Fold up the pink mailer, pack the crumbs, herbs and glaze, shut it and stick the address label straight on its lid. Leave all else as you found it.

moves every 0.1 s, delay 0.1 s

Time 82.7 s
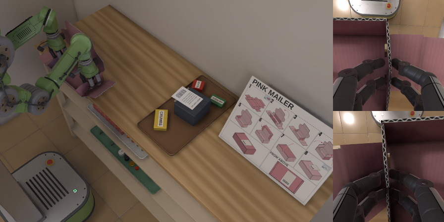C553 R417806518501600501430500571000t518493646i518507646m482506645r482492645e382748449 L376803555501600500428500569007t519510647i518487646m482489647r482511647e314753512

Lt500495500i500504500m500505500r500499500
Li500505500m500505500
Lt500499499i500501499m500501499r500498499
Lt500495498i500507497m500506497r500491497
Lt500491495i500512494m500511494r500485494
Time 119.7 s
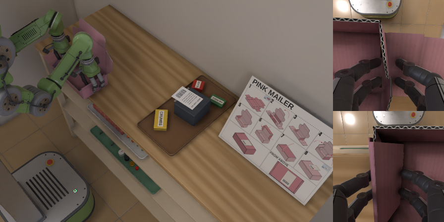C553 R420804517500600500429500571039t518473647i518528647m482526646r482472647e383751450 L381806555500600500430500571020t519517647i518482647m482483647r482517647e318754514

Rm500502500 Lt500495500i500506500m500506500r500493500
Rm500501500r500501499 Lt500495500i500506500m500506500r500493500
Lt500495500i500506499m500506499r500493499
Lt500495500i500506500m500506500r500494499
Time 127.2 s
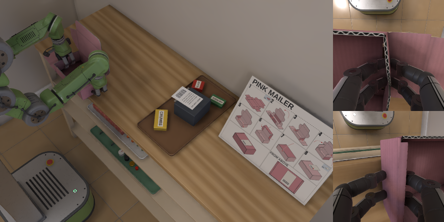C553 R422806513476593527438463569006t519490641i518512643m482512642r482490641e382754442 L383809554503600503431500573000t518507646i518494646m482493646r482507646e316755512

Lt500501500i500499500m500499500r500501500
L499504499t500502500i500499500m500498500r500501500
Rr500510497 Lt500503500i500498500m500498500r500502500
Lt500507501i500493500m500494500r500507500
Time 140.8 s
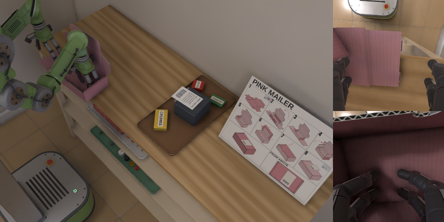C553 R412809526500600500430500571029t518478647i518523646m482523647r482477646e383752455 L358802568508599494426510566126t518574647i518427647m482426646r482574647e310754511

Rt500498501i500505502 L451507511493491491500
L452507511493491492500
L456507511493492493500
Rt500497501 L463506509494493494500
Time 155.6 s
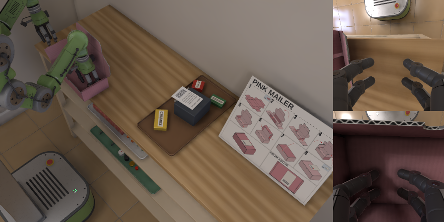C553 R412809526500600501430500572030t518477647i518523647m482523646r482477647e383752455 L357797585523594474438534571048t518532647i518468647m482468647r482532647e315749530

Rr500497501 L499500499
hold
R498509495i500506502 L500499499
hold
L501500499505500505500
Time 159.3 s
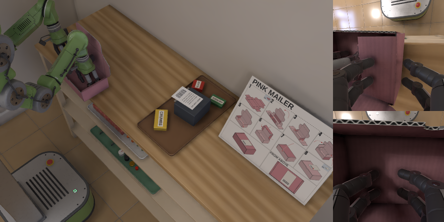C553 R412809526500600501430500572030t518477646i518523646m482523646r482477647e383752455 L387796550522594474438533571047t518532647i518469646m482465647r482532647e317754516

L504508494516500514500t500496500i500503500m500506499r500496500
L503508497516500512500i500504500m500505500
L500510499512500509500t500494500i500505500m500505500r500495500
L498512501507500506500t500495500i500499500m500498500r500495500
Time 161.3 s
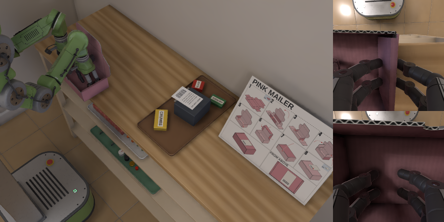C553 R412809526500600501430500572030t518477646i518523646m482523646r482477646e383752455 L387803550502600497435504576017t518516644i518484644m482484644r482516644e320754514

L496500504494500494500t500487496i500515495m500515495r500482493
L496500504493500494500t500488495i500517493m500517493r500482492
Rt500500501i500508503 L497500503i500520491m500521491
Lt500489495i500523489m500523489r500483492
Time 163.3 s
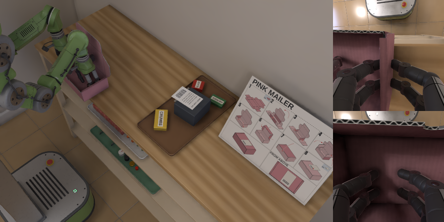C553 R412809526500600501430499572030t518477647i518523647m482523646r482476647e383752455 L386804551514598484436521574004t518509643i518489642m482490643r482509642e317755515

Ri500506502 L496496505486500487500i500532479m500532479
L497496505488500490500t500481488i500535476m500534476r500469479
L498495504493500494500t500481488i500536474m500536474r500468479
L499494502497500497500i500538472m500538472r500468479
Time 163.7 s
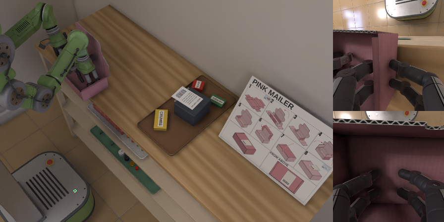C553 R412809526500600501430499572031t518478647i518525647m482523646r482477646e383752455 L385804552529590467441544568004t518507642i518487644m482487644r482508642e315756516

Ri500504502
Rt500497500i500503502
Rr500497502 Lm500539471
Ri500502502
L500495501500501500500
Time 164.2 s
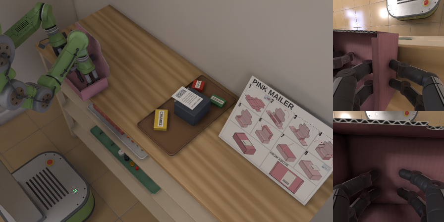C553 R412809526499600501430499572033t518476647i518525647m482523646r482477646e383752455 L384803552529590466441544567004t518507642i518487644m482487645r482509642e315756516

Rt500501500i500501502 L501496500505501504500
L501498499510501508500
Rt500502500i500500501 L502499498512501510500
Rt500501500 L502502498512500511500
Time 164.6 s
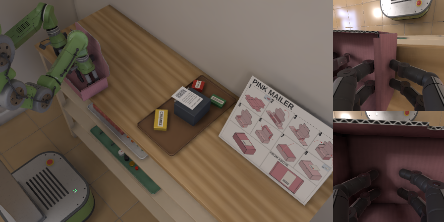C553 R412809526500600501430499572033t518476647i518525647m482523646r482478647e383752454 L385804552523594474439534571003t518507642i518488644m482488644r482508642e316755515

Ri500499501r500496501 L502505498512500511500t500481489m500536473
L502507498512500511500i500535475m500535475r500469480
Ri500498501 L502509498512500511500
Ri500498501 L502511498512500510500t500479488i500533477m500534477
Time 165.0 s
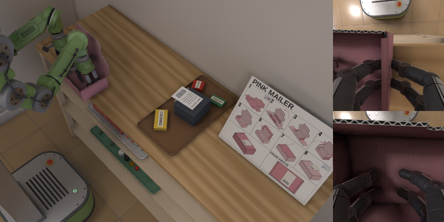C553 R412809526500600501430499572032t518477647i518525647m482523646r482477647e383752455 L385804552507600493435510575003t518509642i518490642m482490642r482509642e318755514

Ri500498501r500496501 L501511498509500508500t500477485i500532479m500533478r500466476
Ri500498501 L501511499506500506500
Ri500497501
hold
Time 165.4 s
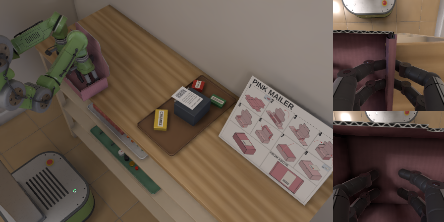C553 R412809526500600501430499572031t518477647i518524647m482523646r482477647e383752455 L385804551495600507435492575002t518510642i518492640m482491641r482510642e321754514

hold
R500507497498503500500 L500510501495500497500t500478487i500529483m500530482r500467478
R500506498498506500500 L499509501490500493500t500480489i500526486m500527485r500470481
R500502499499504500500i500498500r500498500 L499508501488500491500t500482490i500524488m500525487r500472483
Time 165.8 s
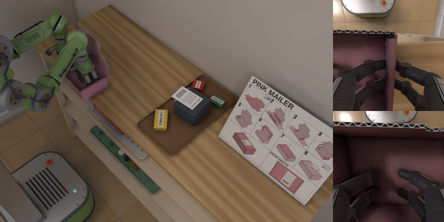C553 R411809526500600501432499573030t518477647i518523647m482523646r482476647e383752455 L385804552497600505435494575002t518510642i518492640m482492640r482510642e321754514

R500496499 L499508501487501490500t500483491i500523488m500524487r500474484
R500488499r500499500 L500509500487501490500t500484492i500522489m500523488r500475486
R500479500i500501499r500502499 L500509500487500490500t500485493m500523488r500477487
R498471500 L499509499487500491500t500486493i500522488r500478488
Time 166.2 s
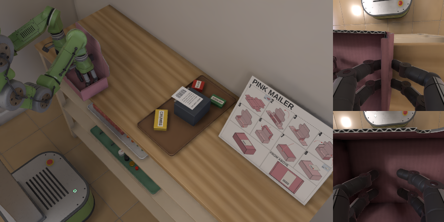C553 R411806526500600500435500576029t518477647i518522647m482523646r482474647e383752455 L386804552512598487436517575003t518509642i518490642m482490642r482509642e317755515

R495466500500498500500t500497500i500504500m500503500r500499500 L499509499489500491500t500487494m500523488r500478489
R492471501501488500500t500492500i500509500m500509500r500493500 L500509498493500495500i500522488r500479489
R491480503502476499500t500487500i500514500m500514500r500487500 L500508497
R492488504503467498500t500484500i500517500m500517500r500484500 Lm500524487
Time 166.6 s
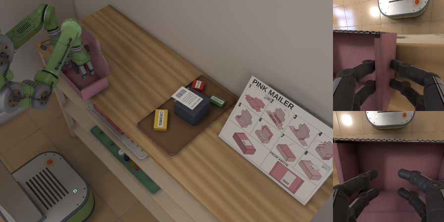C553 R408793526500600502429499570036t518474647i518525647m482526646r482474647e382748455 L385804552524594474439535571004t518508641i518488643m482488643r482509641e316756516

R493492503504462498500t500485500i500516500m500516500r500484500 L501508497499500500500
R493493503505461499500
R492494504505461499500 L500508497
R492495505504461498500r500498500
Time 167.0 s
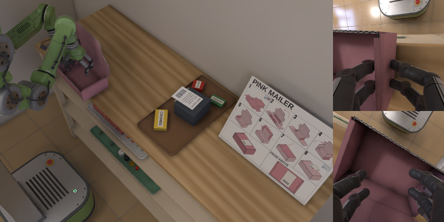C553 R405788528501600508403499523072t518456647i518544647m482544647r482456647e381747453 L385804552524594474439535571004t518508641i518488643m482488644r482509641e316756516

R492495506504461498500
R492496506505462499500
R492497507505463499500
R488497512505469500500
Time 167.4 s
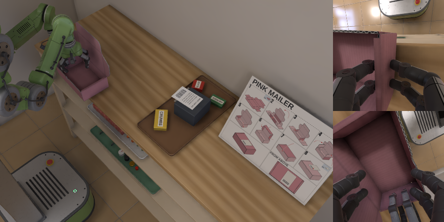C553 R401786531497599514406502465075t518454647i518545647m482546646r482454647e380746452 L385804552524594474439535571004t518508641i518488643m482488644r482509641e316756516

R483498519505477502500
R479502529504488505500
R478506534504496507500
R484512528503500506500
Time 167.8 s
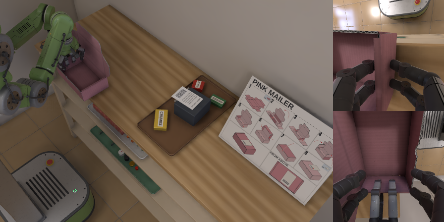C553 R393786539488598518424503435075t518454647i518546647m482546646r482454647e381745456 L385804552524594474439535571004t518508641i518488643m482488644r482509641e316756516

R491516518502501504500
R497511508
hold
hold
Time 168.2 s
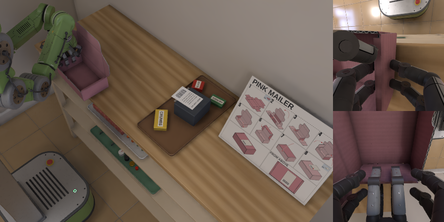C553 R388791548482596521425500434075t518454647i518546647m482546646r482454647e381746462 L385804552524594474439535571004t518508641i518488643m482488644r482508641e316756516

hold
hold
hold
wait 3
R502503499
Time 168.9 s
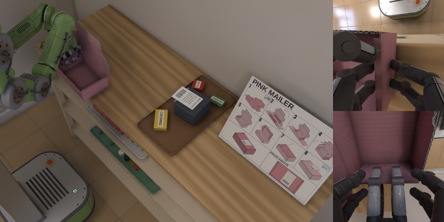C553 R388791548482596521424500435075t518454647i518546647m482546646r482454647e381746462 L385804552524594474439535571004t518508641i518488643m482488644r482508641e316756516

R502506498
R502508498
R502509499
R502510499
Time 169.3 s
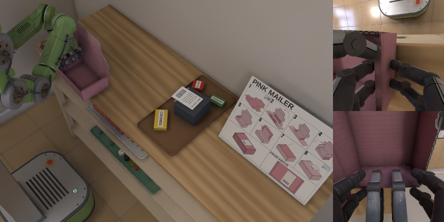C553 R388793548482596521424500435075t518454647i518546647m482546646r482454647e381747461 L385804552524594474439535571004t518508641i518488643m482488644r482508641e316756516

R501513498 Lt500489495i500523488m500523487r500480490
R501516498
R501518497m500498502
R501518497m500497502r500498501
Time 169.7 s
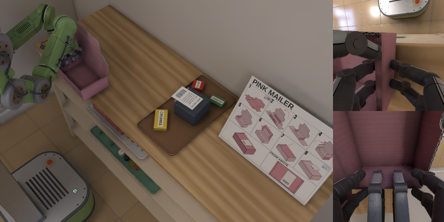C553 R388794548481595523424501435075t518454647i518546647m482549645r482456646e382747461 L385804552524594474439535571004t518507641i518488643m482488644r482508641e316755516

Rm500496502r500497501
Rm500495503
Rr500496502 Lt500490496i500524487m500524486r500481491
Rm500494503r500495502
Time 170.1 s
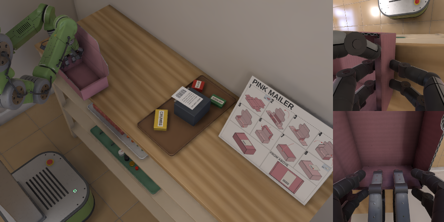C553 R388794548480595523424500435075t518454647i518546647m482549645r482456646e382747461 L385804552524594474439535571004t518507640i518488643m482488644r482508640e316756516

Rm500494503 Lt500489496i500525486m500526485r500480491
R500513496m500493503 L501505496t500489495i500526485r500479490
R500508496r500494502 L501504496
R500502498m500494502 L501503497t500488495m500527484
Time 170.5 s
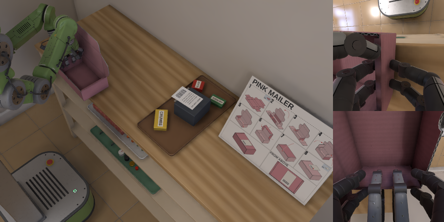C553 R388794548480595523424500435075t518454647i518546647m482547647r482455647e382747461 L385804552524594474439535571003t518507641i518488643m482488644r482508640e316756516

R501494498m500495501 L500501497
R505483492498500498500r500496500
R508473484498500497500m500500499r500501499
R513478470496500493500m500503499r500503499 L500501497503500503500
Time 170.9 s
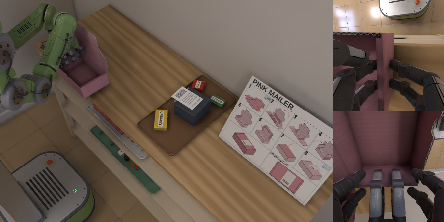C553 R390789546482596520424500435075t518454647i518546647m482542648r482450648e382747460 L386804552523594473439535571003t518507641i518488643m482488644r482508641e316756516

R518487459493501490500m500504499r500503499 L500501497507500506500
R523494455491505492500m500503499 L500501496510500508500
R527496456492509494500 L500501497511500510500
R531498459494513497500 L501501498511500510500
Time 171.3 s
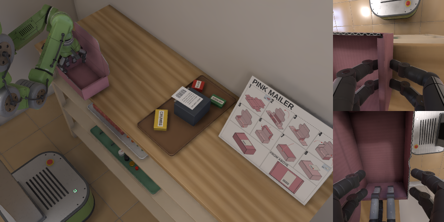C553 R399783529494599512421503439075t518454647i518546647m482545647r482454647e380745452 L386804552514598484436521574004t518507641i518488643m482488644r482507641e317755515

R535500462495516499500t500502500i500498500m500498500r500503500 L501501500510500508500
R538501465496518499500t500503500i500495500m500495500r500505500 L501501508506499505500
R540502467496519499500t500510499i500485499m500485499r500515499 L502501518502498502500t500487493m500525486
R543503471496519500500t500503500i500496500m500496500r500504500e505494497 L503502525501497500500e506500506
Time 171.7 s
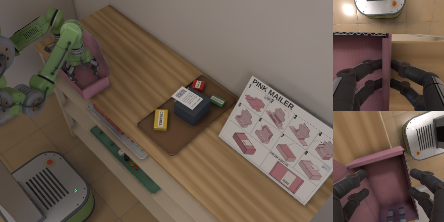C553 R413783514498600508410501456072t518456647i518544647m482544647r482456647e380744445 L386804553504600495434506575004t518508642i518488643m482489643r482508642e320754515

R545505475496519500500t500498500i500504500m500504500r500497500e509494502 L503502528501497500500
R545505477496518499500 L503501527500497501500
R545505478497518499500 L502501522500497500500
R539504481497516499500 L501502512
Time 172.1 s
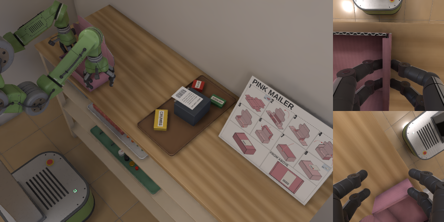C553 R435785502499600503401499486069t518457646i518543647m482543647r482458647e384742445 L388804566504600496431506572003t518508642i518489643m482489643r482508642e325753521

R529503484498512499500 L499501504
R516501490499506499500 Lt500486492i500525486r500478487
R504500496499502499500
R499499500
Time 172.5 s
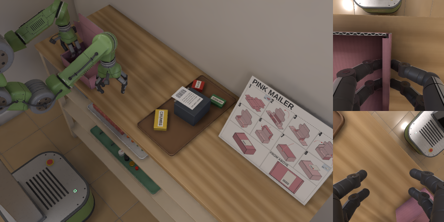C553 R446787497499600501400499500071t518457646i518543647m482543647r482457647e389742448 L388804568504600496430506571003t518508642i518489643m482489643r482508642e326753522

hold
hold
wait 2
R498499500
hold
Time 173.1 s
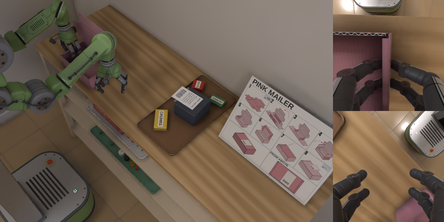C553 R446786497500600500400500501071t518457646i518543647m482544647r482457647e389742448 L388804568504600496430506571003t518508642i518488643m482489643r482508642e326753522

Li500524487m500524487
hold
hold
B501497500
B504488500
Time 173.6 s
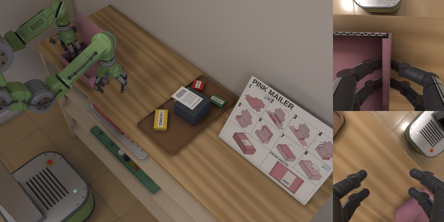C553 R446786497500600500400500501071t518457646i518543647m482544647r482457647e389742448 L388804568504600496430506571003t518508642i518488643m482489643r482508642e326753522

B509476499
B513464499
B516455498
B519448498
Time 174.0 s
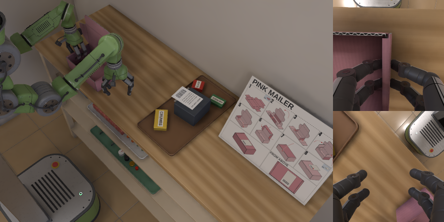C553 R456786492501600500400501501071t518457646i518544647m482544647r482457647e398742443 L398804563504600496430506571003t518508642i518489643m482489643r482508642e335752518

B521444498
B520444498
B519447498
B517453499
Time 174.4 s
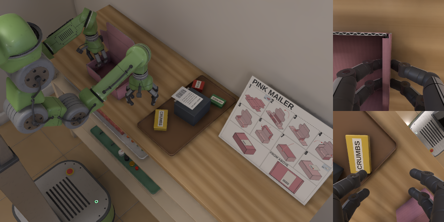C553 R481787479500600500400500501071t518457646i518544647m482544647r482457647e421742432 L424804551504600496431505572003t518508642i518489643m482489643r482508642e358752507

B514461499
B510472499
Lt500485491m500523488r500477486 B506484499
hold
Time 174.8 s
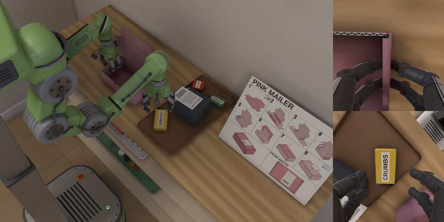C553 R496787471500600500400500502071t518457646i518544647m482544647r482457647e437742423 L439804543503600497431505572003t518508642i518489643m482489643r482508642e375753499

hold
hold
hold
hold
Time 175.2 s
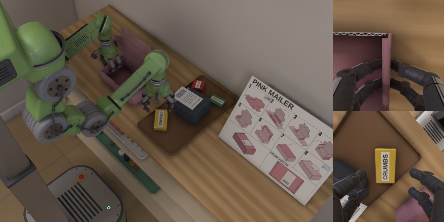C553 R495786472500600500400500502071t518457646i518544647m482544647r482457647e438742423 L438804544504600496431506572003t518508642i518488643m482488643r482508642e376753498

hold
hold
hold
hold
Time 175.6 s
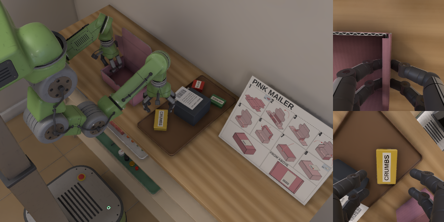C553 R496787471500600500400500502071t518457646i518544647m482544647r482457647e439742423 L439804543504600496431505572003t518508642i518489643m482489643r482508642e377753498

hold
L499499500
Re501501501 Le501502501
R500499499e502504501 Le501506501
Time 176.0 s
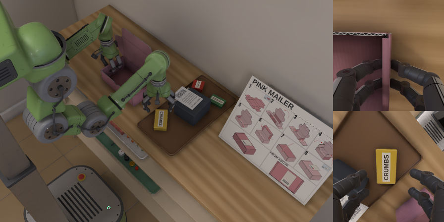C553 R496786471500600500400500502071t518457646i518544647m482544647r482457647e439742423 L439804543504600496431506572003t518508642i518488643m482488643r482508642e377753498

Re502506502 L499498499e502510501
R499498500e503507503 Le503512502
Re503507503 Le503512503
Re503506502 Le503510503
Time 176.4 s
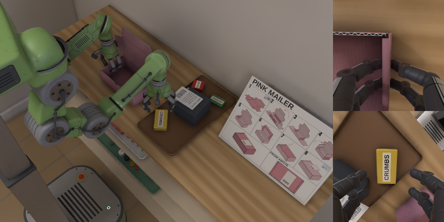C553 R496786472500600500400500502071t518457646i518544647m482544647r482457647e439744423 L439804543504600496431506572003t518508642i518488643m482488643r482508642e377756499

R499500499e502505502 Le503508502
Re502503502 Le503506502
Re502502501 L499500499e502505502
Re502502501 Le502504502
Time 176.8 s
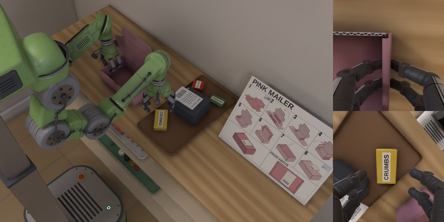C553 R496786472500600500400500502071t518457646i518544647m482544647r482457647e440747424 L439804543504600496431506572003t518508642i518488643m482488643r482508642e378760499

Re502502501 L499500500e502503502
Re501502501 Le502502502
Li500524488m500522489e502505502
hold
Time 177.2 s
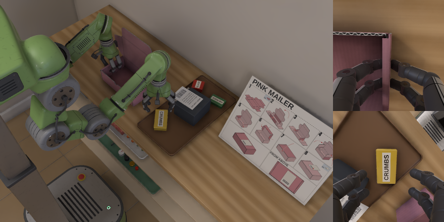C553 R496786471500600500400500502071t518457646i518544647m482544647r482457647e440747424 L439804543504600496431506572003t518508642i518488643m482488643r482508642e378762499

R499500499
hold
hold
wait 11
R501514498500502500500e499504499 Lt500492496i500513495m500512496r500487494
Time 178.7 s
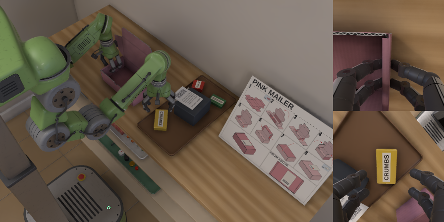C553 R496786471500600500400500502071t518457646i518544647m482544647r482457647e440748424 L439804543504600496431506572003t518508642i518488643m482488643r482508642e378763500

R503528496500503500500 Lt500499500i500501500m500501500r500499500
R502536497 Lt500501500i500499500m500499500r500501500
R502536498 Lt500501500i500499500m500499500r500501500
R500532499 Lt500502499i500499499m500499499r500501499
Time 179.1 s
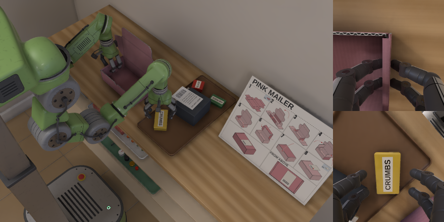C553 R497799471500600500400500504071t518457646i518544647m482544647r482457647e439752423 L439804543504600496431506572007t518510642i518486644m482486644r482510642e378763500

R499524499 Lt500502500i500498500m500498500r500502500
R499512499501501499500 Lt500512502i500490501m500490501r500512502
R499503499 Lt500513503i500488502m500489502r500515503
R499499499500500500500 Lt500511503i500491502r500512503
